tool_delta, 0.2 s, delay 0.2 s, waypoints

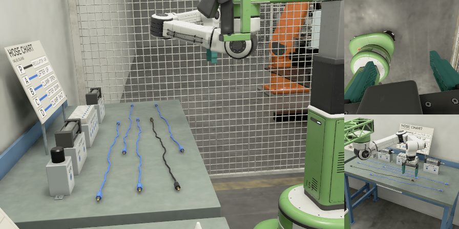R 194 225 1816, 0 100 0, -13 0 99, 94. Base. Camera 503, -1 27 96, 100 4 0

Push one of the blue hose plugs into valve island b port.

R531494520500502511460 B500500500
